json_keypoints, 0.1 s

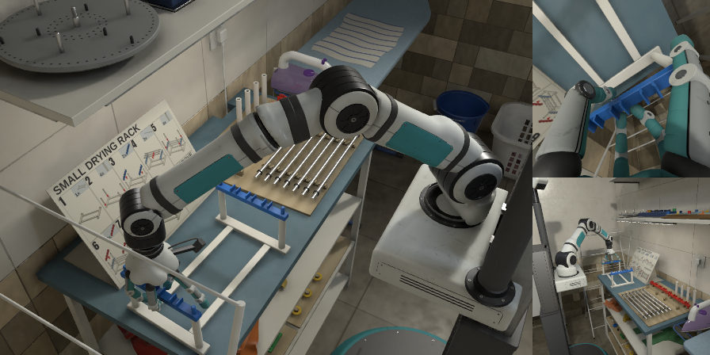R 535 457 994, 2 -1 -100, 5 100 -1, 32, tips 0 -26 146, 99 -32 140, 13 18 145, -13 19 146, -98 -32 141. Base. Camera -2 918 1921, 38 -64 -67, -86 -51 0
{"arm": {"points": [532.8, 458.9, 1114.1, 534.0, 431.7, 994.4, 536.7, 483.1, 993.8], "thumb": [0.0, -25.5, 145.7], "index": [98.9, -31.8, 140.1], "middle": [13.4, 18.4, 145.3], "ring": [-13.2, 18.8, 145.7], "little": [-97.8, -31.9, 140.5]}, "base": [0.0, 0.0, 0.000]}

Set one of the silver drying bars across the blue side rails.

{"arm": {"points": [532.4, 458.7, 1125.5, 533.7, 435.1, 1005.8, 536.2, 479.2, 1005.2], "thumb": [0.0, -21.7, 146.7], "index": [112.7, -36.9, 128.8], "middle": [11.6, 15.4, 146.3], "ring": [-11.4, 15.3, 146.7], "little": [-113.2, -36.4, 129.4]}, "base": [-0.2, 0.2, -0.001]}
